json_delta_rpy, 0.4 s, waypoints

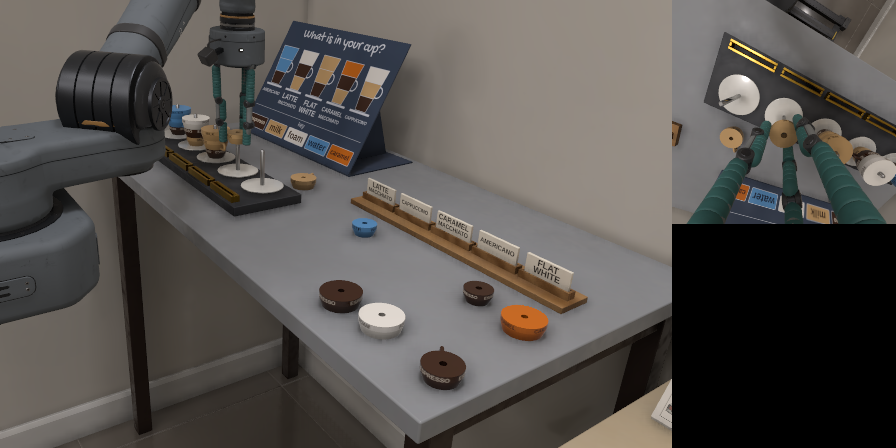R 553 370 99, 0 1 -100, -93 36 0, 40. Base. Camera -19 -727 444, 55 74 -39, 81 -58 5

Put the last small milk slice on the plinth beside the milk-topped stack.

{"arm": {"position": {"x": -0.1, "y": 0.1, "z": -46.4}, "rotation": {"roll": -0.1, "pitch": 0.0, "yaw": 0.0}, "grip": 0.24}, "base": {"forward": 0.0, "left": 0.1, "turn_left": 0.0}}
